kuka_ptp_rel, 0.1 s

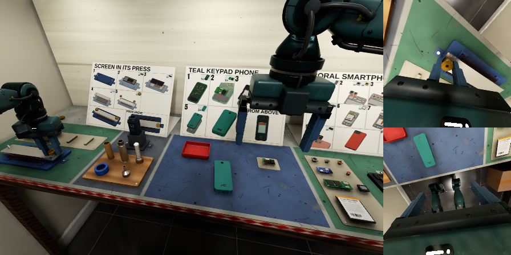R joints 120 29 -92 98 -62 98 -109, 407 -89 227, 0 0 -100, 0 -100 0, 110. L joints 106 65 -115 56 -78 85 11, 486 573 43, 0 0 -100, -37 93 0, 26. Torso joints 267. Base. Camera 118 16 418, 84 15 -52, 18 -98 0

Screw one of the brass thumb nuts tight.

R: PTP_REL {A1 -0.02, A2 0.05, A3 0.00, A4 0.07, A5 -0.02, A6 -0.03, A7 0.01}
L: PTP_REL {A1 -0.54, A2 0.07, A3 0.97, A4 0.13, A5 -0.72, A6 0.31, A7 -12.36}
L: GRIP(15.4)
